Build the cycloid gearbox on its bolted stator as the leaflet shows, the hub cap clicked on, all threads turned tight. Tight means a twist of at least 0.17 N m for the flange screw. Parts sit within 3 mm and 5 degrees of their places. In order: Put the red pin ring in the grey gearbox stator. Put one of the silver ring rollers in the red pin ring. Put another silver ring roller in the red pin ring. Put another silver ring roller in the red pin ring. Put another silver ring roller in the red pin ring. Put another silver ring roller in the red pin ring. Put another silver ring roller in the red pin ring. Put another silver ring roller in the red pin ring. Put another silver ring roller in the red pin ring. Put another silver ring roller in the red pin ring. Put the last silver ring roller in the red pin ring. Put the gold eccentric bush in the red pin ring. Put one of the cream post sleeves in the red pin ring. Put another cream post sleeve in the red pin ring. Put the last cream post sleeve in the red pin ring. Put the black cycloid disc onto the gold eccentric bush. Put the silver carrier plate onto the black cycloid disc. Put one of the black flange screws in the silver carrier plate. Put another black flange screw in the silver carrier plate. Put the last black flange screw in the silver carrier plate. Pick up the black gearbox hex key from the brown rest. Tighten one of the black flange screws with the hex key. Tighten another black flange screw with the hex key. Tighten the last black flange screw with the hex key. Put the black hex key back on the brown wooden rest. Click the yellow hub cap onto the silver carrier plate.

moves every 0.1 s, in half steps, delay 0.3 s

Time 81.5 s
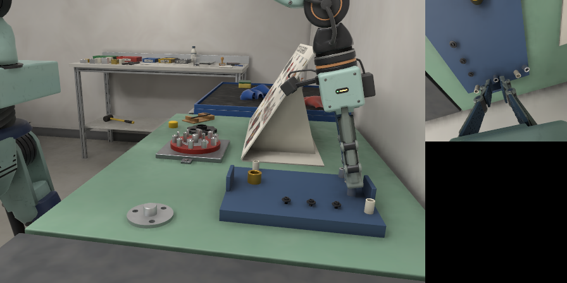C516 R563552395525597494523500597022e467454423

hold
R500500500498500500489
hold
hold
hold
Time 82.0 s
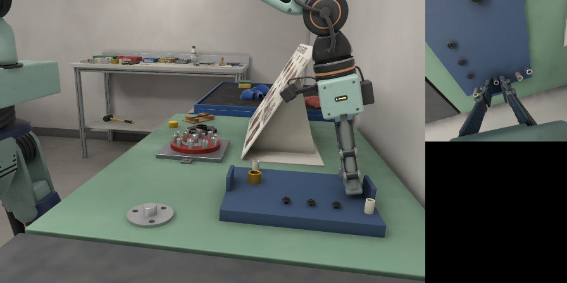C516 R563554395525597494523500597022e467455422

hold
hold
R500474500
R500448500
R496432504
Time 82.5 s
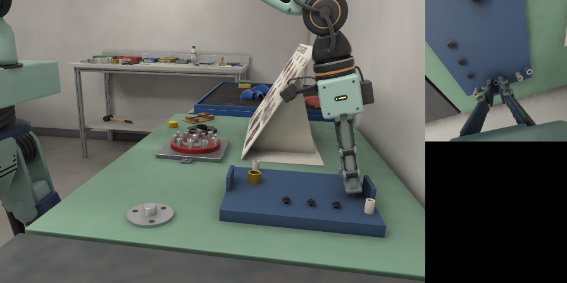C516 R563554395525597494523501597014e467455423

R487436511
R465456534500498500500
R442480558
R427492574500498500500e461412548
R425498574e461426548
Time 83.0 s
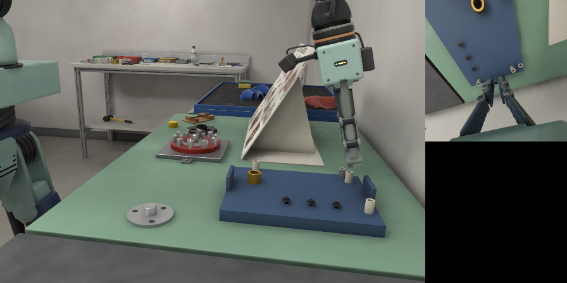C516 R561540397525596493523501597014e465446424

R421504572500498502500e462436544
R423504572e462444540
R421504574502498502500e462450540
R423504574e462456540
R423504572500498504500
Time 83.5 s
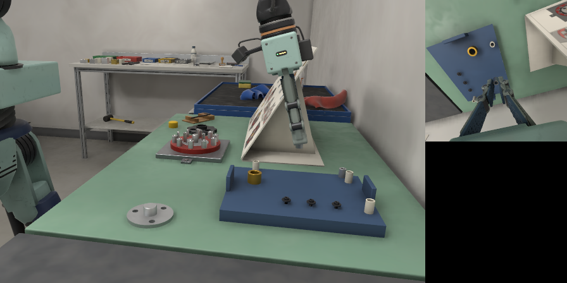C516 R541539416526596494521500598014e454423436

R423504574
R423504574500498502500
R423504574
R423502574500498502500
R423502572
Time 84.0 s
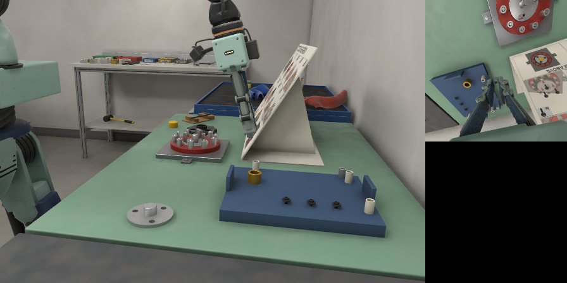C516 R520540437526596495520500598014e442410447

R423504574500498502500
R425504572
R423504574500498502500
R425504574500496500500
R432510563
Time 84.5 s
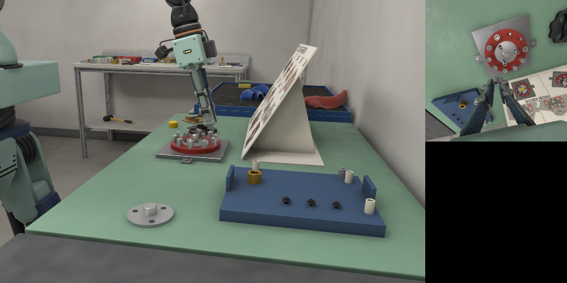C516 R501541455526596495518500598014e430403459

R443516554
R467524532500500502500
R487526513
R496518502
R498508500
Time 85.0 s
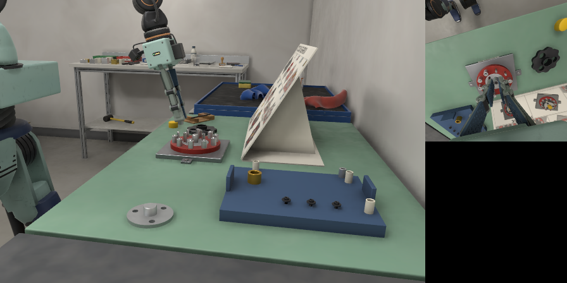C516 R481543474527596496516500599014e418400472

R498504500
hold
hold
R502500500
hold
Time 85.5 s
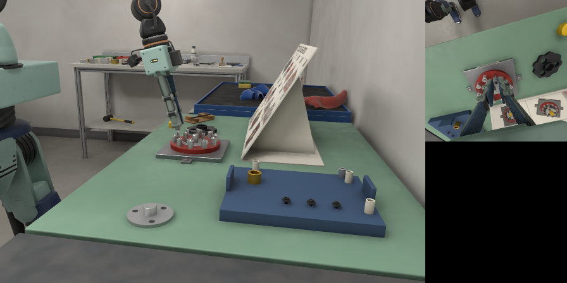C516 R479547475526597496516500599014e420402474

hold
hold
R500502500
R502504500
R502516502
R500526502
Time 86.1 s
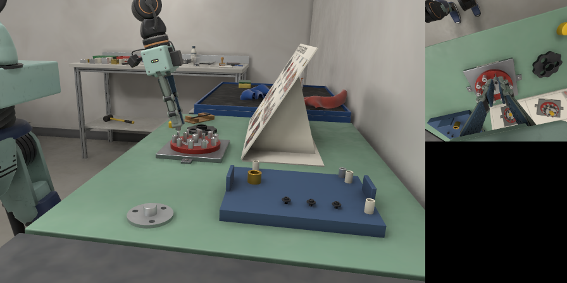C516 R480547475526597496516500599014e421402474

R500526500
R500520500
R500510500
hold
hold
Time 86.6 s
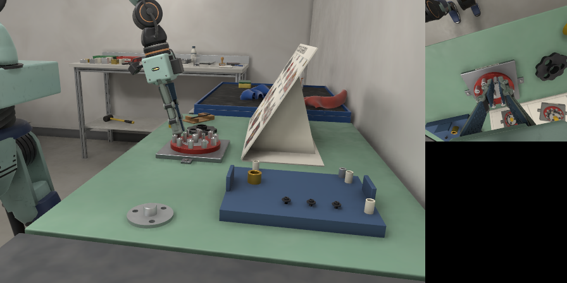C516 R480552475526597496516500599014e424405476

R500500500500500500510
R500500500500500500505
hold
hold
R500486500
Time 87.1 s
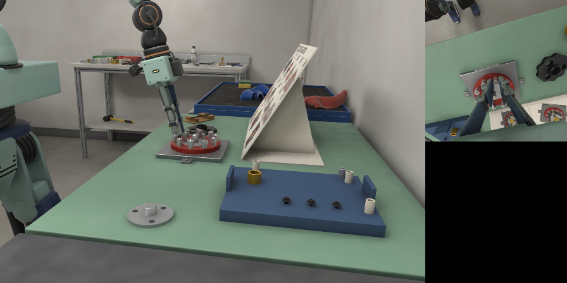C516 R480553475526597496516500599016e425406476

R500462500
R514450484500502500503
R540460460500504502500
R562478437500508502500
R573492428500510502500
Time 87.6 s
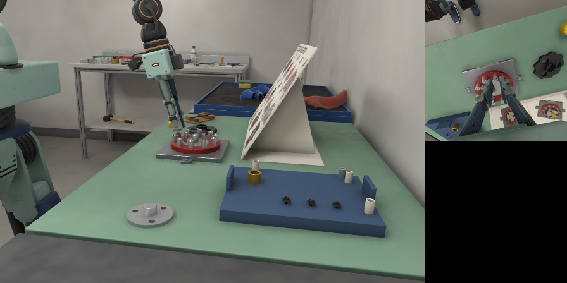C516 R480550475526597496516500599019e422404475

R577498426500510502500
R580500421500512500500
R580500421500512500500
R581500427500510500500
R583500431500510500500
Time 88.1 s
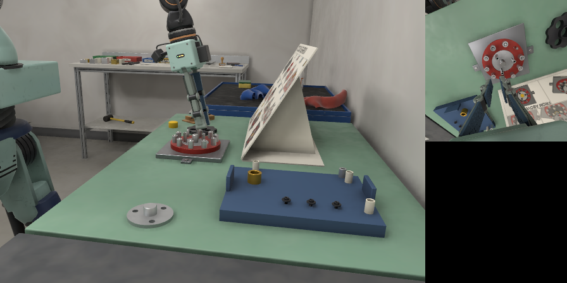C516 R496544459524597494523500597022e430404463

R588500433500510500500
R592500438500510500500
R593500442500512500500
R595500448500512500500
R600500452500510500500
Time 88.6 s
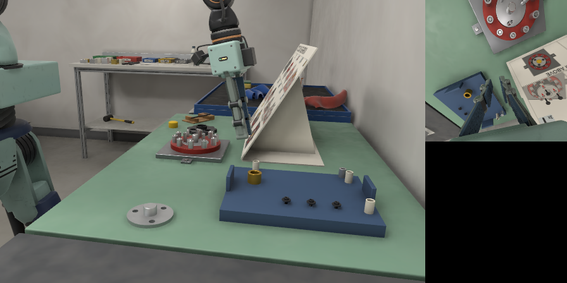C516 R522544437521597492534500594022e444412453

R600502454500510500500
R602502455500510498500
R596504460500510498500
R589512463500510498500
R564522473
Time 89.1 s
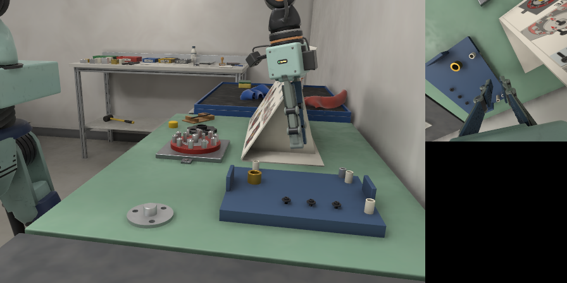C516 R549544424518598490544501590022e459431446

R531528489502502496500
R510520499
R504510502
hold
hold
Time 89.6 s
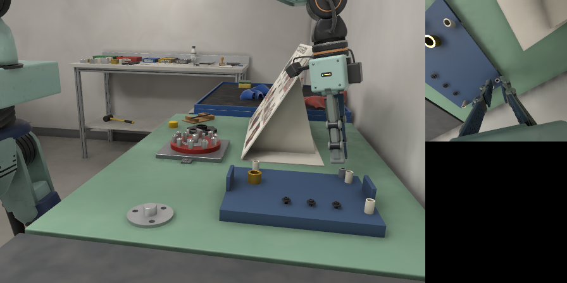C516 R565549417517598490549500587022e469455439

hold
R500500500
hold
R500506498500496500500
R502514498500488500500
R500520498500488500500
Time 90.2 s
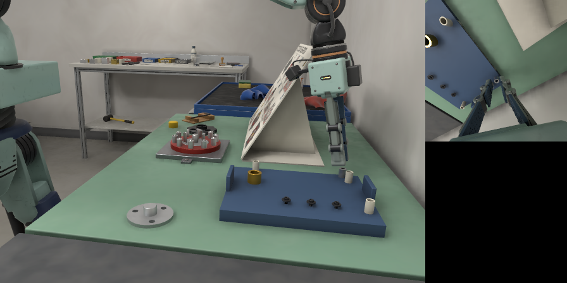C516 R565550417518598490549500587022e469456439

R500522500
R500518500
hold
hold
R500500500500500500489
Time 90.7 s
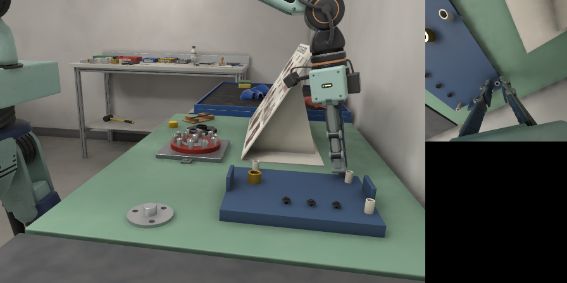C516 R565553417519598491543500590022e470457438

hold
R500500500
hold
hold
hold
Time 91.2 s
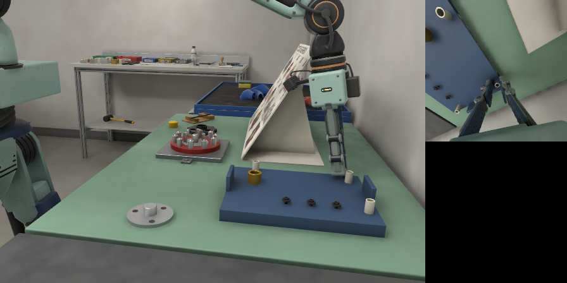C516 R565555417519598491543500590015e470458437

R500476500
R498450502
R483440508500494500500
R463450516498490502500
R440468526498484500500
R417486537500478500500
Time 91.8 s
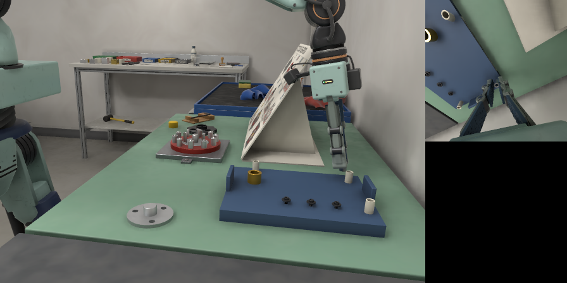C516 R565551417519598491543500590013e469454438

R406496542500474502500
R404498542500474502500
R406502544500474502500e451432513
R408500548500474504500
R411500553500474504500
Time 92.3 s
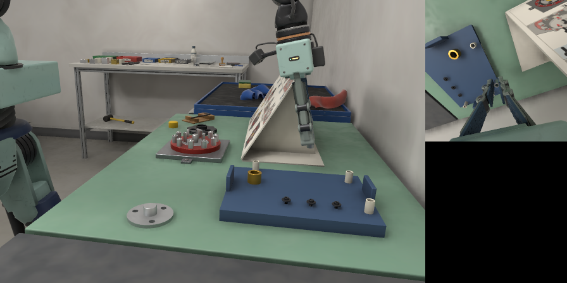C516 R547542424521598494527500596013e458429442

R415500557500474502500
R418502563500474502500
R420502566500474502500
R427500570500476502500
R429500574500474504500
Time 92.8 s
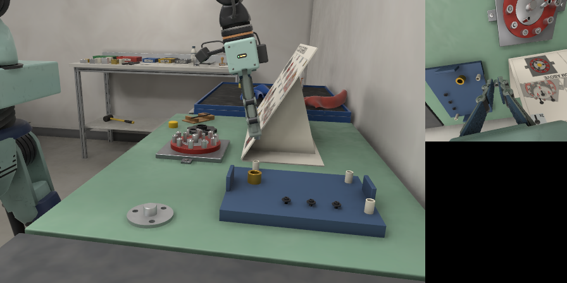C516 R522542438522598499502500600013e444412445

R432500577500474502500
R436500579500474502500
R436500581500474502500
R438502579502476502500
R443508568502478502500
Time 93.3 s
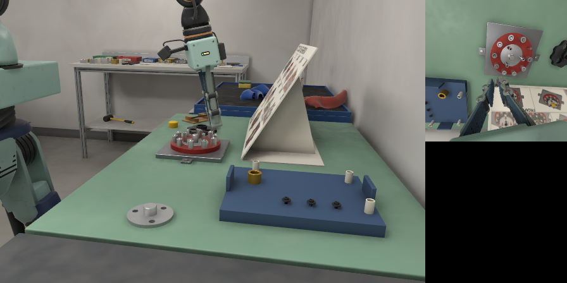C516 R502542458521598504477501597013e434404450

R454514557500482502500
R473522535500490502500
R489524513500496500500
R496518502
R500508500
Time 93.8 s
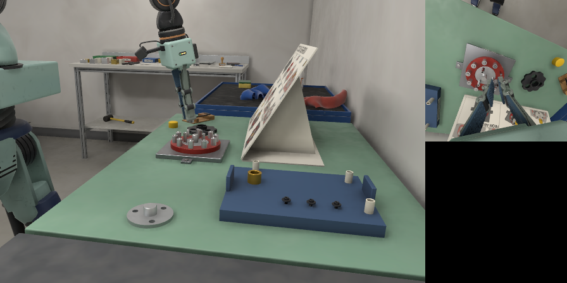C516 R486544478519598509457500590013e428401456

R500504500
hold
hold
hold
hold
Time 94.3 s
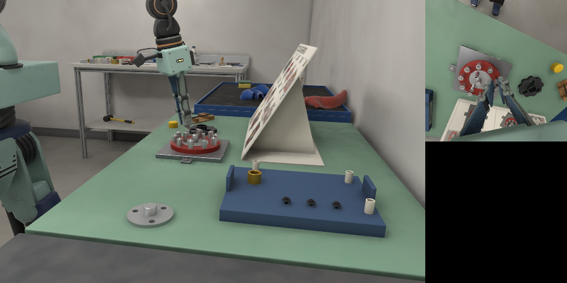C516 R485547480519598509455501589013e431403458

R500502500
R498506500
R498516500
R500526500
R500526502
R500522502
R500512500
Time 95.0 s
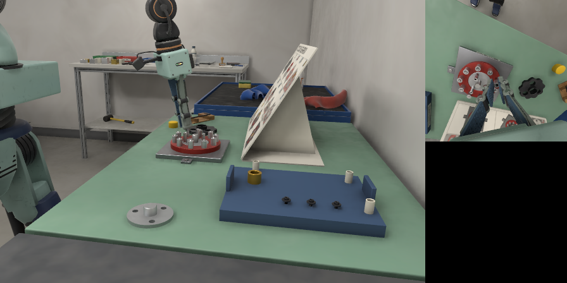C516 R484549480519598509455500589013e432404459

hold
hold
R498500500500500500506
hold
R500500500
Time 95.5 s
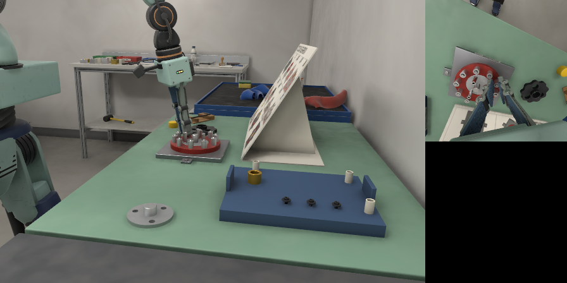C516 R484554480519598509455501589013e435407460

hold
R500496500
R500476500
R502456496500500500516
R513452474500500502500
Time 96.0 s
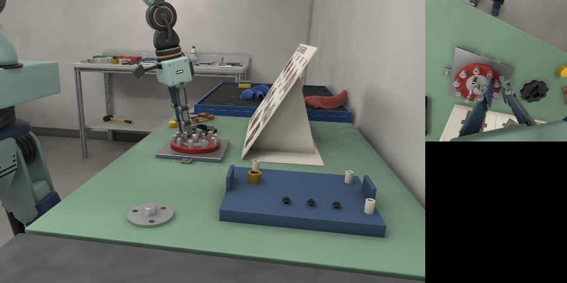C516 R484554480519598509455501589019e435407460

R525462451498502504500
R537480430497504506500
R544494417497504506500
R545500411497506508500
R547500409497506506500
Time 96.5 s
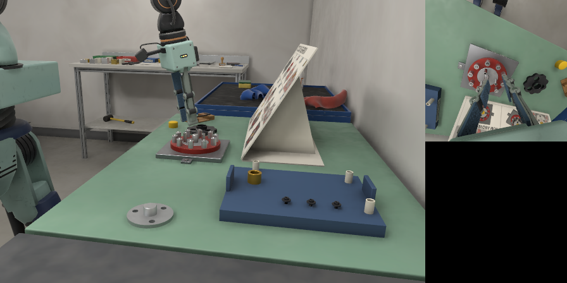C516 R488544472517598508456500590035e430402454

R545502411497504506500
R545502411497504506500
R545502411497506506500
R545500409497506506500
R545500411497504506500
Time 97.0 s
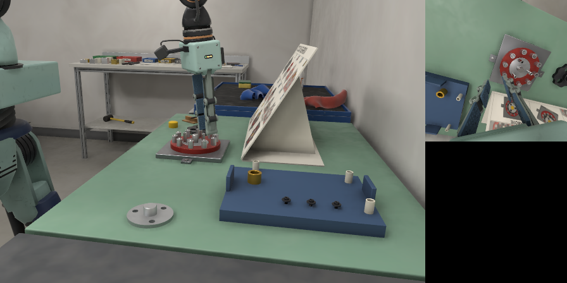C516 R500544448510599505460500592035e437406442

R547502411496506504500
R545502413496506504500
R543502413497504506500
R538510422496504504500
R530520439498504502500e528540483
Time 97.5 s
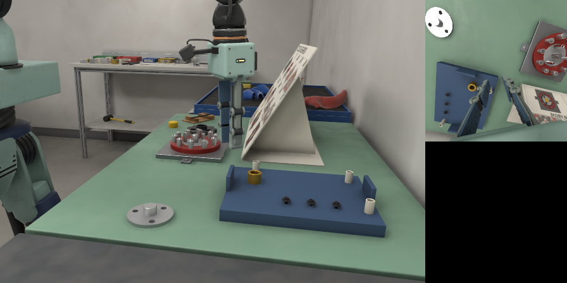C516 R513544423504600502465500594035e445414431

R519524466498502502500e523532494
R507524489
R502516500
hold
hold
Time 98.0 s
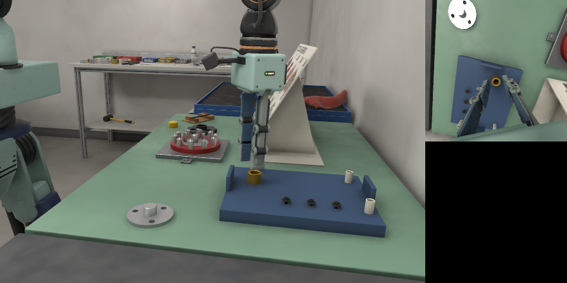C516 R521548407499600500468499595035e453425425

R500500500
hold
hold
R502510500
R504518500
R504520500
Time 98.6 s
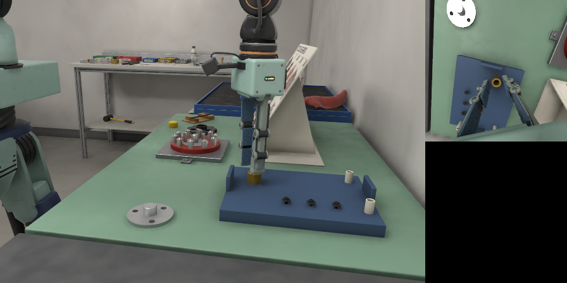C516 R521550407500600500468500595035e454426425

R502514500
R500506500
hold
hold
R500500500500500500485
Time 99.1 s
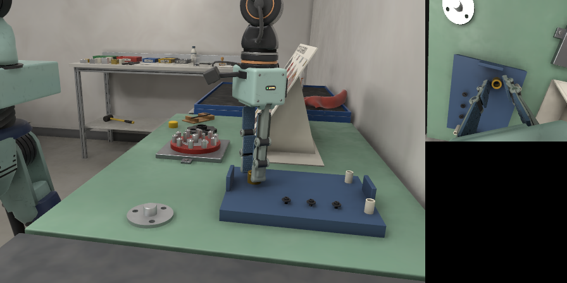C516 R522554407500600500468500595035e456428424

hold
hold
hold
hold
hold
R500474500
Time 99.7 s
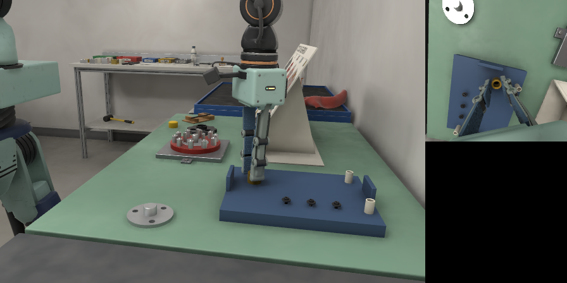C516 R522554407500600500468500595025e456429424

R500448500
R498434504
R493436513
R478454542
R463478572
R455496591
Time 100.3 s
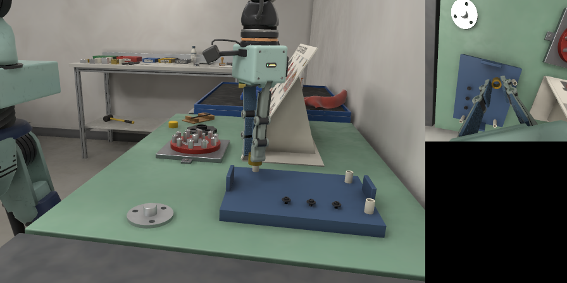C516 R521543408500600500468500595025e453423425

R453502593
R451504593
R451504595
R451506593
R451506595
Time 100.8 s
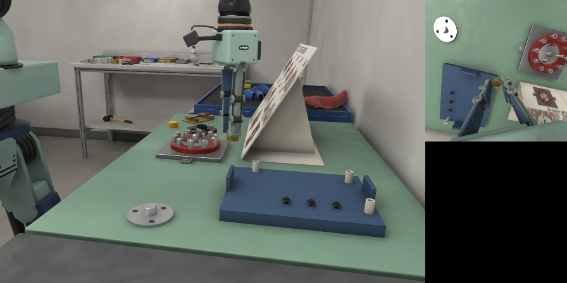C516 R511539429500600500468500595025e445413435

R453504593
R453506591
R456512583
R465518566
R480524540
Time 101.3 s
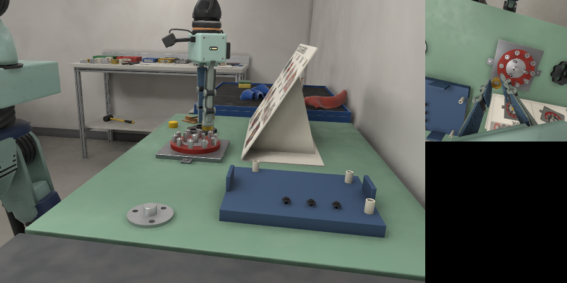C516 R497540455500600500468500595025e438407447

R492526517
R498518504
R500508500
R500502500
hold
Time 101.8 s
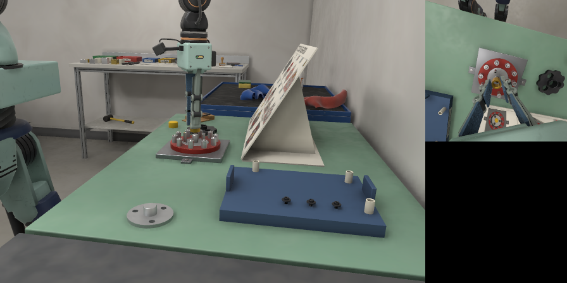C516 R491545468500600500468500595025e437407455

hold
R500500500
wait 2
R500502502
R500504502
R500516502
R500526500
R500526500
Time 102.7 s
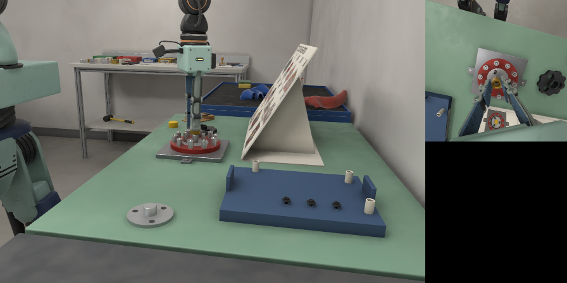C516 R491547468500600500468500595025e438408455

R500520500
hold
R502502500
hold
R500500500
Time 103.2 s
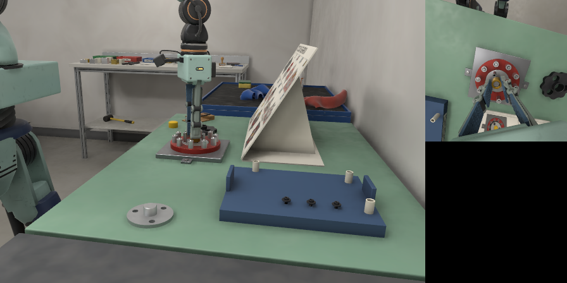C516 R491553468500600500468500595025e442411456

R500500500500500500510
R500500500500500500507
hold
hold
R500496498
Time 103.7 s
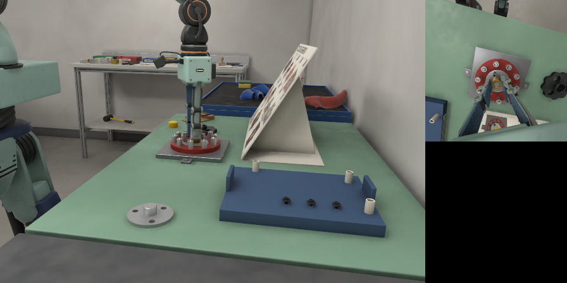C516 R491553468500600500468500595025e442411456

R502474496
R507454489500504500500
R527458465500512500500
R548476437500520500489
R560490419500524500500
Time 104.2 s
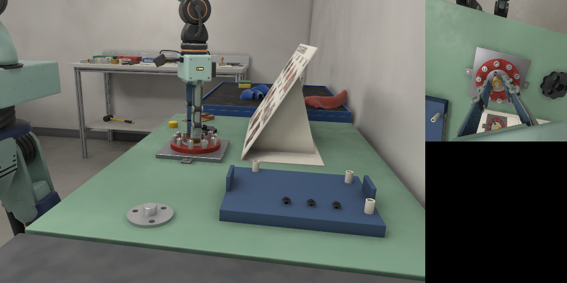C516 R491551468500600500468500595032e440410456

R562498415500526500500
R565500413500526500500
R565502413500526500500
R565502411500528500500
R563502413500526498500
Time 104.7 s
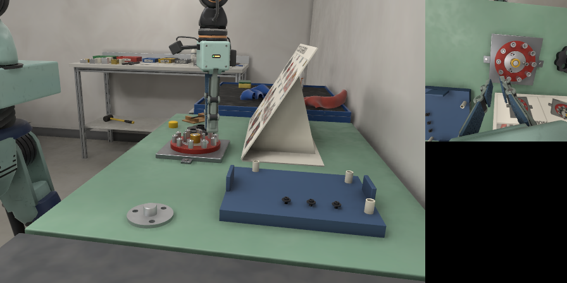C516 R502544453500600500483500599022e443411448

R558506422498524498500
R548514437498520498500
R528522463500512498500
R510526483
R502518498
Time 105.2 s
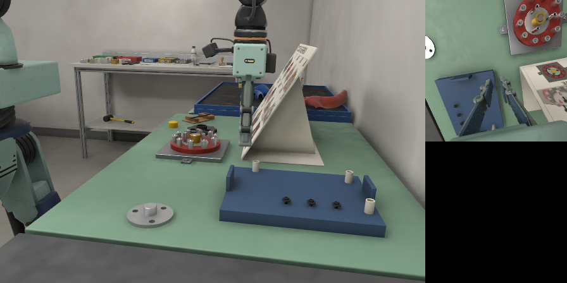C516 R520544429500600500508500600021e453421438

R502506502
hold
R500500500
hold
hold
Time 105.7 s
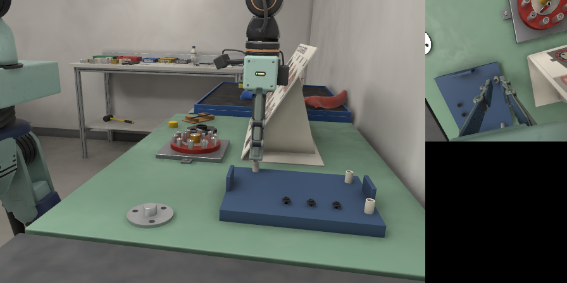C516 R525549422500600500516500599021e456427436

R500510500
R498518500
R498520500
R500514498
hold
hold
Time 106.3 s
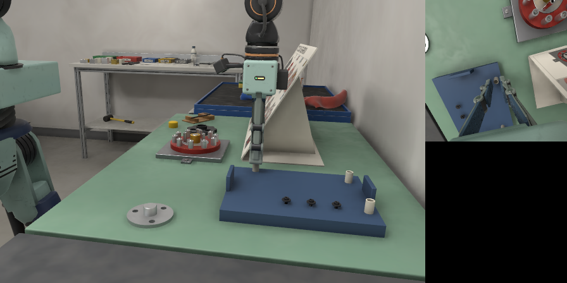C516 R525552422500600500516500599021e457427436

R500500500500500500490
hold
hold
hold
hold
